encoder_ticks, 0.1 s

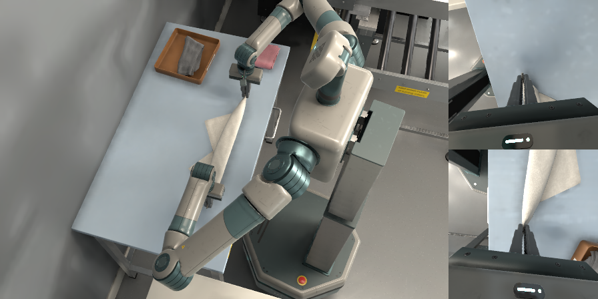R joints 63 54 -92 126 62 -80 155, 436 -258 913, 0 0 -100, 99 17 0, 6. L joints 49 57 -85 139 54 -87 1, 348 257 912, 0 0 -100, 99 17 0, 6. Torso joints 859. Base. Camera -71 810 2609, 24 -41 -88, -89 -45 -4
2760,2662,999,3480,2753,1135,3809,6,2610,2701,1083,3625,2660,1056,2060,6,859,0,0,2048

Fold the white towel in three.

2725,2664,980,3474,2708,1162,3816,7,2570,2694,1061,3612,2603,1078,2066,7,861,0,0,2048
